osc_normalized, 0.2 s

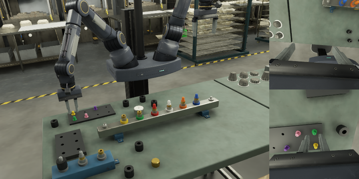R 366 -530 886, -1 0 -100, 0 -100 0, 27. L 395 206 1186, 0 0 -100, 0 -100 0, 110. Base. Camera 1429 -552 1437, -86 29 -41, 34 94 -7

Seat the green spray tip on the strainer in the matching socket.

[0.002, 0.000, -0.029, 0.000, 0.000, 0.000, 0.52, 0.000, 0.000, 0.000, 0.000, 0.000, 0.000, -1.00, 0.000, 0.000, 0.000]
